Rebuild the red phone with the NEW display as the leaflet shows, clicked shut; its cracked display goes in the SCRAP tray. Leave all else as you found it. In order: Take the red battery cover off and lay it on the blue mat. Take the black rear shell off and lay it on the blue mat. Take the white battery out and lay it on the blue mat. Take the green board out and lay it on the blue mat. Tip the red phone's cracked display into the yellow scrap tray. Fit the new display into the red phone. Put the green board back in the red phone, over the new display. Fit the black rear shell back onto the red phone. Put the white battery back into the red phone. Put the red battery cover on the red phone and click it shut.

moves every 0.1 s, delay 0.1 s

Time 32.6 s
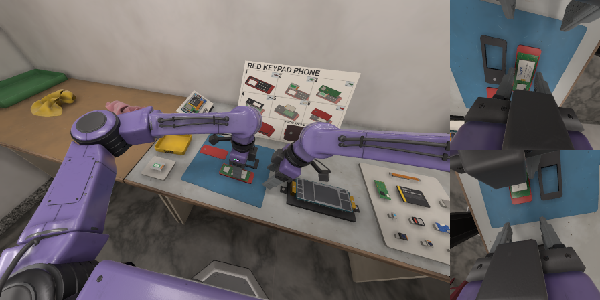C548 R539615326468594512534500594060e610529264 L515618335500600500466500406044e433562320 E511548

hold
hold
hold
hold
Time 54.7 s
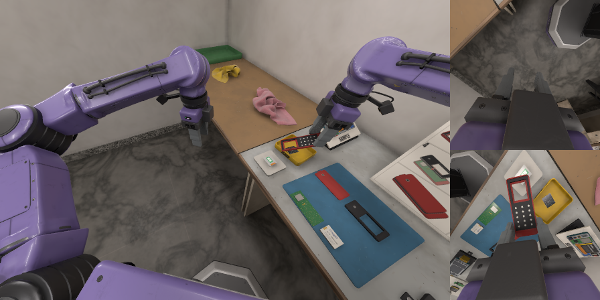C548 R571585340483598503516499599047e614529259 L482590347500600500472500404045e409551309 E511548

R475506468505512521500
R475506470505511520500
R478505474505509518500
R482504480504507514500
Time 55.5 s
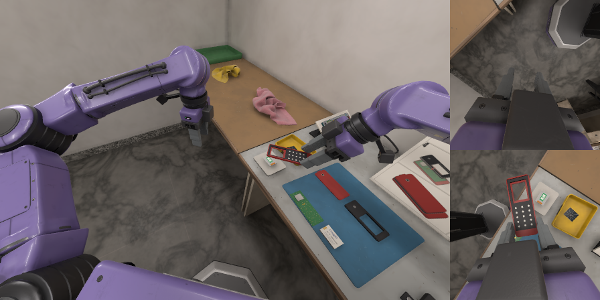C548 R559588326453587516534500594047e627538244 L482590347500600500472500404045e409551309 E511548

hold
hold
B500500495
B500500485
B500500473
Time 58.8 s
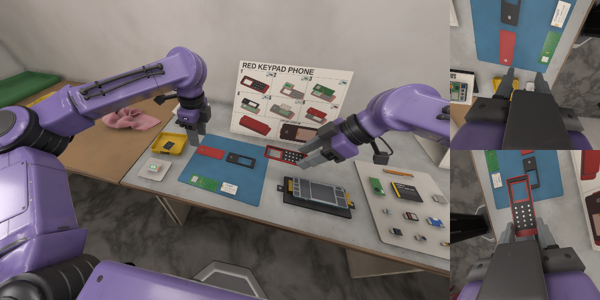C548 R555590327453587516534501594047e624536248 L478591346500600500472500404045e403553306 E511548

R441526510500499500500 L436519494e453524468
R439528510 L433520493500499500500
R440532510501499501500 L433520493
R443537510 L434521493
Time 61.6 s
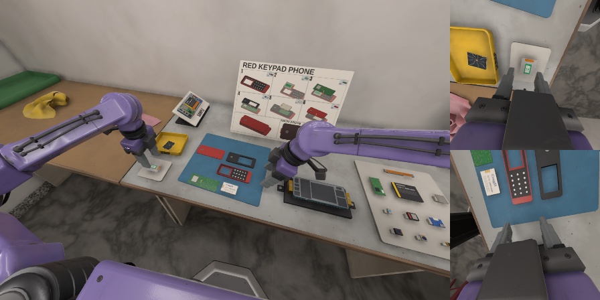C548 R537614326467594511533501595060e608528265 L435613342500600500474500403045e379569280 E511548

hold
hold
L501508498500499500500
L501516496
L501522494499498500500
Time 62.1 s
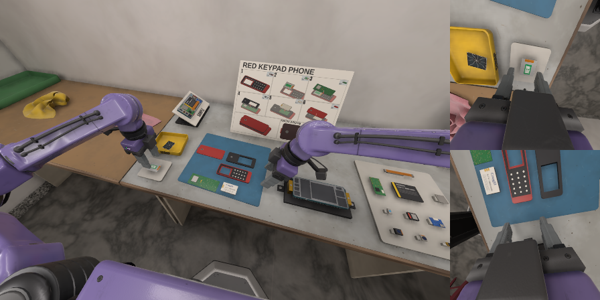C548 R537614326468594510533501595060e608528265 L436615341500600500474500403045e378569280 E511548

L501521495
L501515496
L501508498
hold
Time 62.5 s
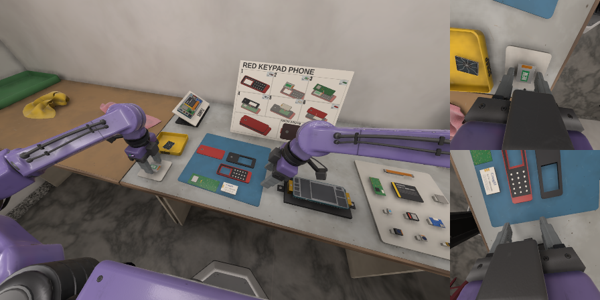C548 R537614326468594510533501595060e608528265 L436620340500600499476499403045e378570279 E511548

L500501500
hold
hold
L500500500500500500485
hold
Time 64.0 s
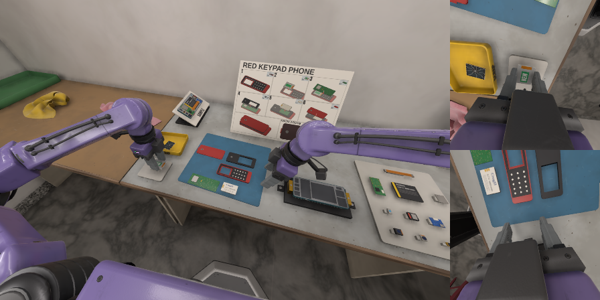C548 R537614326468594511533501595060e608528265 L447615340500600500475499403034e383566289 E511548

L575499497500502499500
L576500496500503499500
L576500496e550489543
L576500496500502499500e554491540
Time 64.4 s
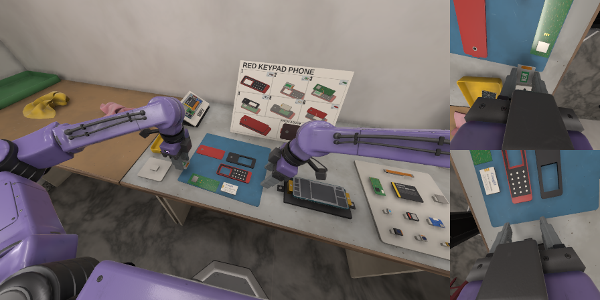C548 R537614326468594510533501595060e608528265 L470614339499600499472499404034e397562304 E511548

L575502496500502499500e557493536
L574504497501502499500e561495532
L563510497501502499500e554500525
L546518498e539506517
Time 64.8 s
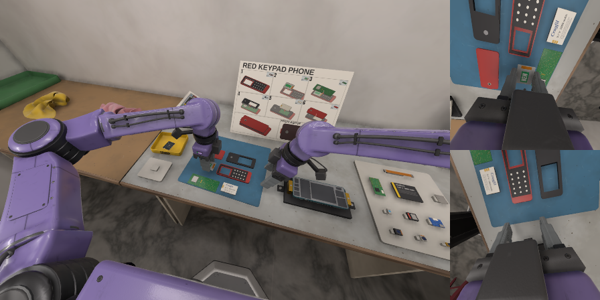C548 R537614326468594510533501595060e607528265 L496615338499600499470499405034e416560315 E511548

L528521499500501499500e523509510
L513518500e510509505
L505512500e503507502
hold
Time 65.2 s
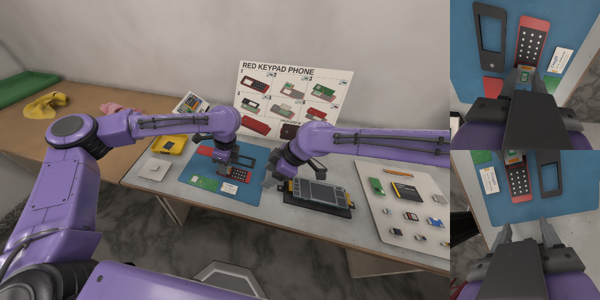C548 R537614326468594510533501595060e608528265 L503621338500600499469499405034e421563318 E511548

hold
L500501500
hold
hold
L500500500500501500500
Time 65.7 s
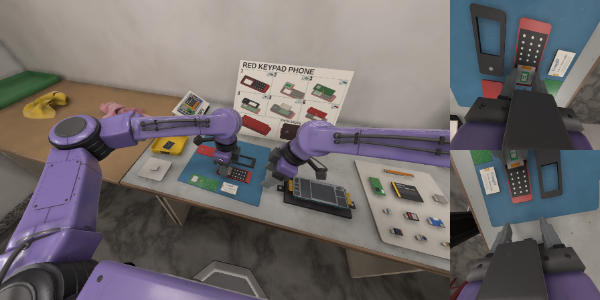C548 R537614326468594510533501595060e608528265 L503622338500600499469500405034e422563318 E511548

L500500501
hold
L500500501500501500500
L500500500
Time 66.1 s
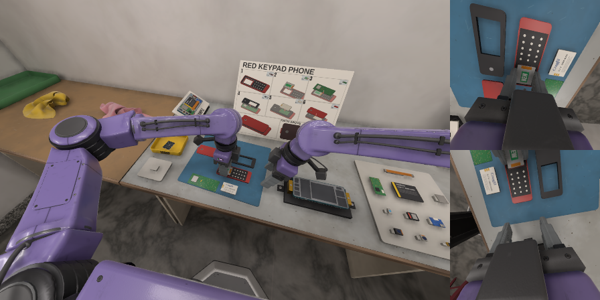C548 R537614326468594510533501595060e608528265 L503622339500600499468499405034e422563318 E511548

hold
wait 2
L500500500500500500510
L500500500500500500507
hold
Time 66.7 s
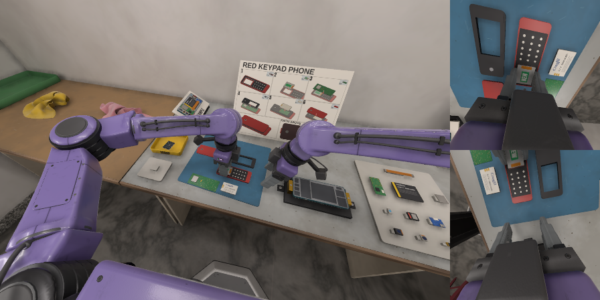C548 R537614326468594510533501595060e608528265 L503622339500600499467499405044e422563318 E511548

hold
L500499500
L501498499
L503496499
hold
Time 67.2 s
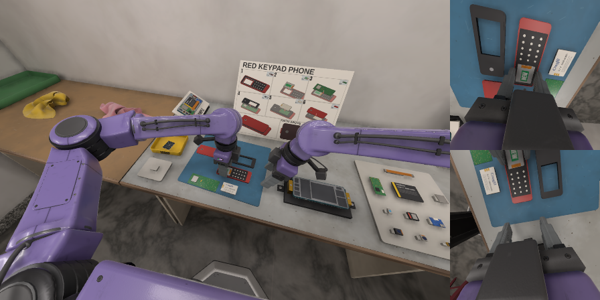C548 R537614326468594510533501595060e608528265 L503621338500600499467499405041e422563318 E511548

hold
hold
hold
L500499500501500500471
hold
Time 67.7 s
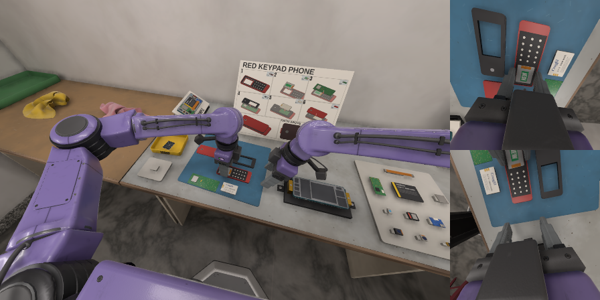C548 R537614326468594510533501595060e608528265 L504621338500600499467499405038e422563318 E511548

hold
hold
L500502500
L500505500
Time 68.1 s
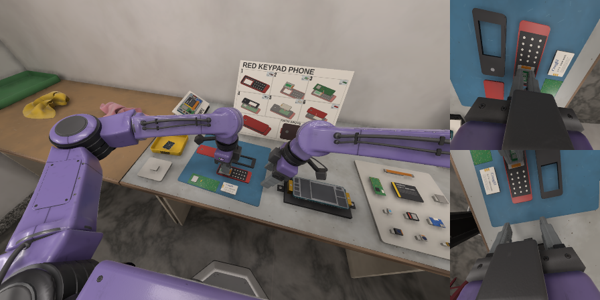C548 R537614326468594510533501595060e608528265 L504621338500600500467500405012e422563318 E511548

L500507499
hold
L500503498
L499501498
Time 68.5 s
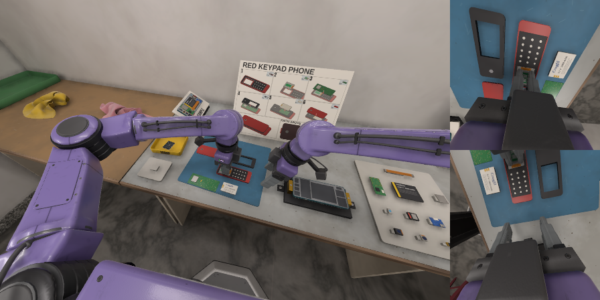C548 R537614326468594510533501595060e608528265 L504622338500600500467500405012e422563318 E511548

hold
L498500500
L497500501
L496500502
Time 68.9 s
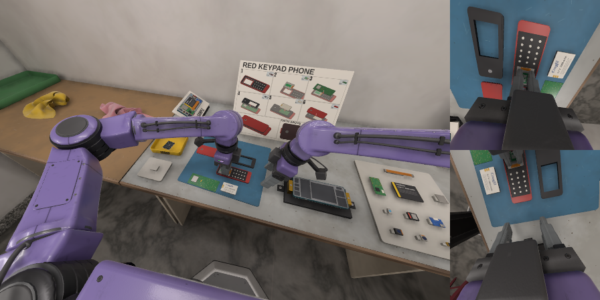C548 R537614326468594510533501595060e608528265 L503622338500600500467500405012e422563318 E511548

hold
hold
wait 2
L500495500
L498489499
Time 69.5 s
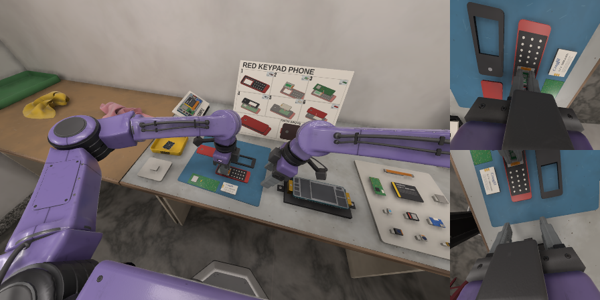C548 R537614326468594510533501595060e608528265 L502622338500600500467500405012e421563318 E511548

L491483497e491493496
L481481494500500500521e480494492
L465485489e466497486
L452490485e454500479
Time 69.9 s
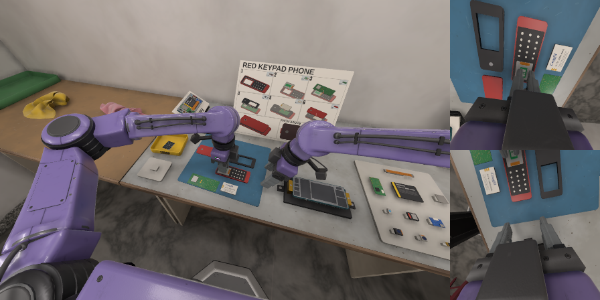C548 R537614326468594510533501595060e607528265 L499618337500600500467500405032e416561315 E511548

Re502502500 L444496482e447503472
L443500481e448506469
L452506483
L464509487
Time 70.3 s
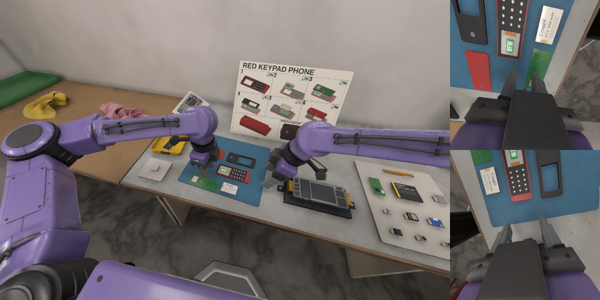C548 R537614326468594510533501595060e608528265 L482616332501600501468501405033e400563306 E511548

L478509492
hold
hold
hold
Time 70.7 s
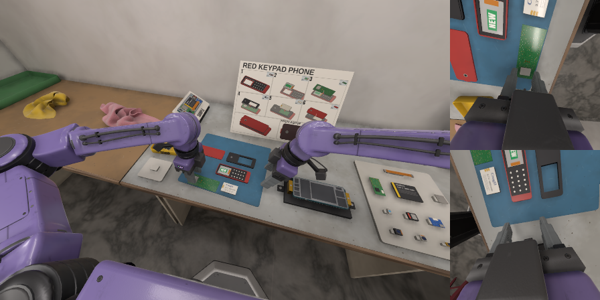C548 R537614326468594510533501595060e608528265 L475619329500600500467500405033e395564302 E511548

hold
L500508500
L500516500
L500516500499499500500
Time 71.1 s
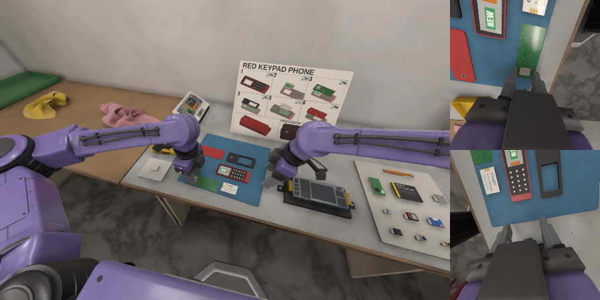C548 R537614326468594510533501595060e608528265 L475621329500600500467500405033e395565303 E511548

hold
hold
L500501500500500500500
hold
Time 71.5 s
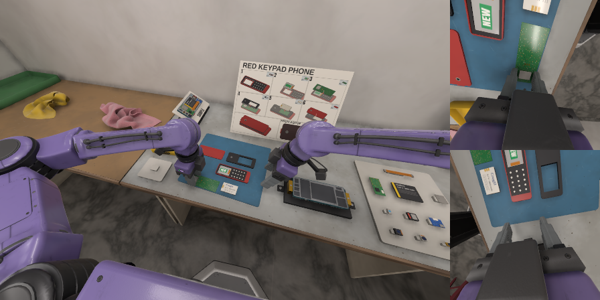C548 R537614326468594510533501595060e608528265 L475623329500600499468500405033e395566303 E511548

hold
L500500500500500500485
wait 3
L500498500500500500492
L500495500
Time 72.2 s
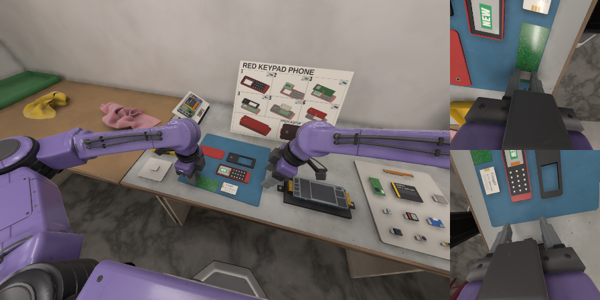C548 R537614326468594510533501595060e608528265 L475623329500600499468500405023e395566303 E511548

L504489501
L510482503
L523480508
L539483514e537491525
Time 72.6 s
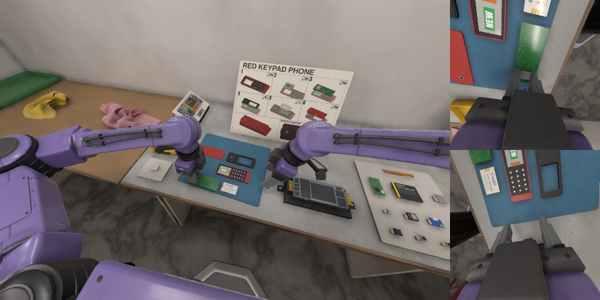C548 R537614326468594510533501595060e608528265 L477620330500600499468500405023e398563305 E511548

L552490519
L559497521500501500500
L554503519
L542509514
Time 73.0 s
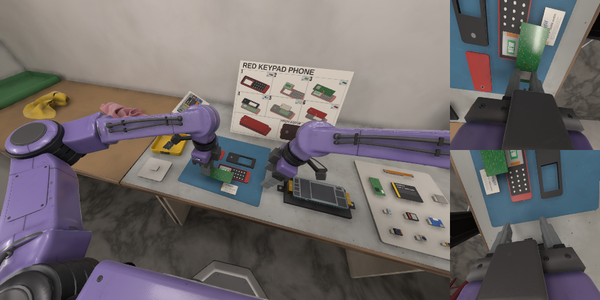C548 R537614326468594510533501595060e608528265 L492616336499600499468499405023e414561314 E511548

L527512509
L514512505
L506509502
hold
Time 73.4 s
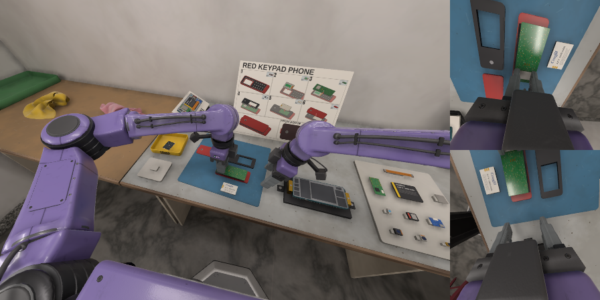C548 R537614326468594510533501595060e608528265 L501620339499600499467499406023e420562317 E511548

L501503500
hold
hold
hold
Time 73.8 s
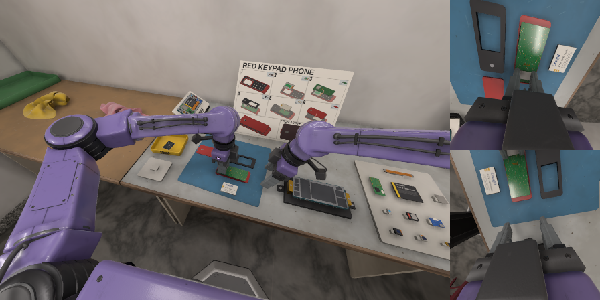C548 R537614326468594510533501595060e608528265 L501621339500600499467499406023e420562317 E511548

L498501501
L496501501e495504499
L496501501e495504499
Le498505500
L499502500
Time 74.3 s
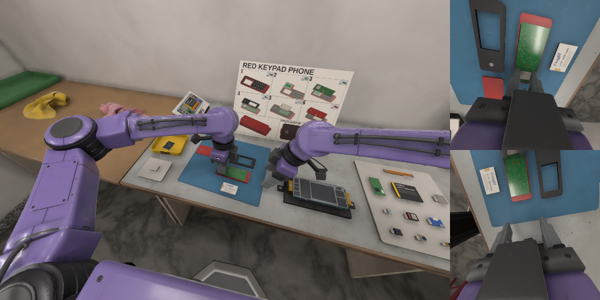C548 R537614326468594510533501595060e608528265 L500621339500600499467499406023e419563317 E511548

L500504500
L499504500
L498502501
hold
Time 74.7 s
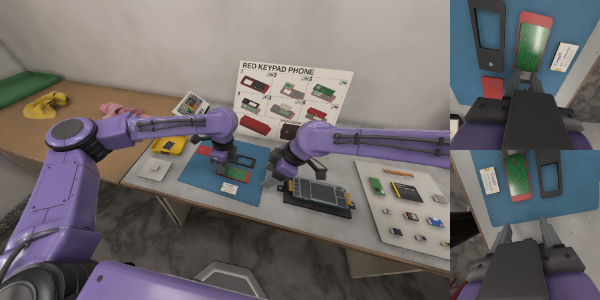C548 R537614326468594511533501595060e608528265 L500622339500600499467499405023e419564317 E511548

L498501501
hold
hold
L500501500500500500510
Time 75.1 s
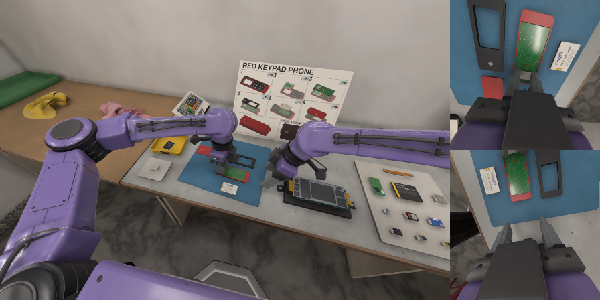C548 R537614326468594510533501595060e608528265 L500622339500600499467499406023e419564317 E511548

L500501500500500500507
hold
L500501500
L500499500
L500495500
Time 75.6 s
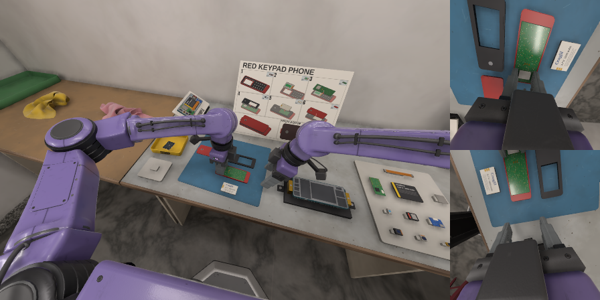C548 R537614326468594510533501595060e608528265 L500622340500600500467499406030e419564317 E511548

L505490503
L514482509
L528482517500499500528
L542487527
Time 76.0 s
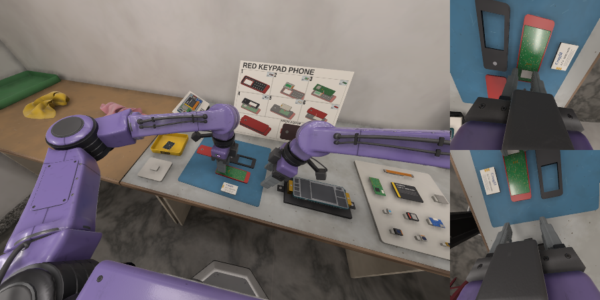C548 R537614326468594511533501595060e608528265 L503618342500600499467499405030e423562318 E511548

L547497530e551502510
L542506527e546509508
L530510518501500499500
L516508510
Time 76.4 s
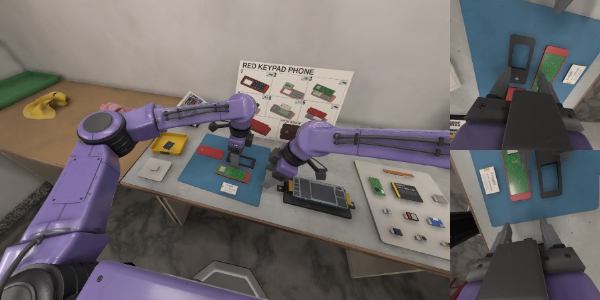C548 R537614326468594510533501595060e608528265 L516618350499600499468499405058e438563321 E511548

hold
hold
hold
hold
L501508500
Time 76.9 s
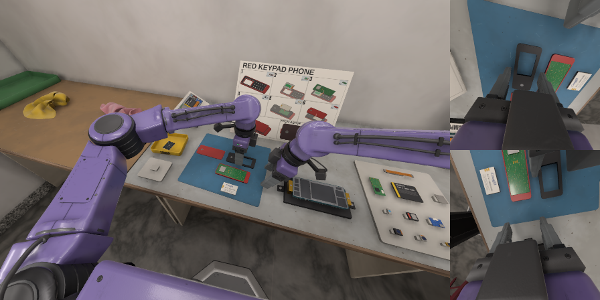C548 R537614326468594510533501595060e608528265 L518619352500600500468500405058e439564321 E511548

L501515500
L501515500
L500510500
hold
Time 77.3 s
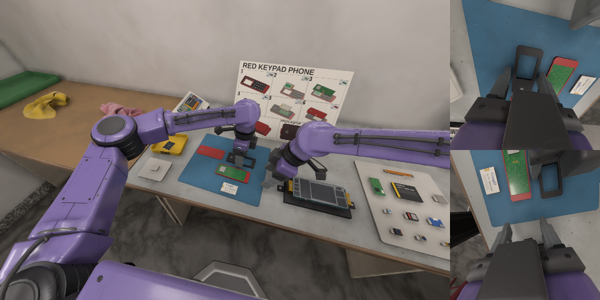C548 R537614326468594510533501595060e608528265 L518623352500600500468500405058e440566321 E511548

hold
hold
L500500500500499500460
L500500500500499500460
L500500500500500500460
